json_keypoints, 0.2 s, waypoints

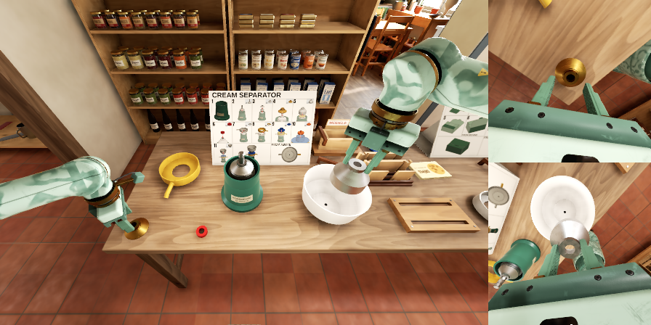R 458 -274 262, 0 1 -100, -64 -77 0, 39. L 413 353 61, 0 1 -100, -87 -50 0, 55. Base. Head 0 46. Camera 153 0 579, 70 0 -72, 0 -100 0
{"right": {"points": [458.0, -274.9, 382.1, 476.7, -251.5, 262.2, 438.9, -296.7, 262.0]}, "left": {"points": [413.3, 352.3, 180.8, 380.8, 334.4, 60.7, 445.5, 371.4, 60.8]}, "base": [0.0, 0.0, 0.000], "head": [0.001, 0.801]}

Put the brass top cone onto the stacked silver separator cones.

{"right": {"points": [458.1, -275.0, 382.4, 464.4, -266.5, 262.5, 451.5, -281.8, 262.4]}, "left": {"points": [412.6, 351.2, 177.3, 380.2, 333.4, 57.2, 444.9, 370.4, 57.4]}, "base": [-0.2, 0.0, 0.000]}
